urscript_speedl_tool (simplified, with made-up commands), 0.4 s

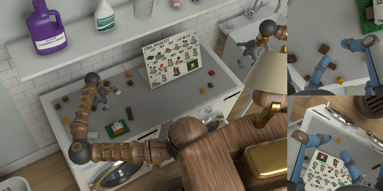R 653 1290 1089, 0 100 0, -97 0 -25, 44, tips 0 -32 179, 146 0 158, 0 32 179, -146 0 158. L -183 1560 963, 6 100 5, 81 -2 -59, 43, tips 0 31 179, 143 0 160, 0 -31 179, -143 0 160. Base. Camera 1674, 4 83 56, 100 -5 0

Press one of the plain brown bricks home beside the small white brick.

right: speedl(in_tool([0.000, 0.001, 0.000, 0.00, 0.00, 0.00]), a=5)
right: rq_move(198)
right: set_thumb([0.000, 0.000, 0.000])
right: set_index([0.000, 0.000, 0.000])
right: set_middle([0.000, 0.000, 0.000])
right: set_ring([0.000, 0.000, 0.000])
left: speedl(in_tool([0.016, -0.134, 0.103, 0.06, 0.09, -0.51]), a=5)
left: rq_move(199)
left: set_thumb([0.000, 0.000, 0.000])
left: set_index([0.003, 0.000, -0.003])
left: set_middle([0.000, 0.000, 0.000])
left: set_ring([0.000, 0.000, 0.000])
set_base([0.000, 0.000, 0.000])
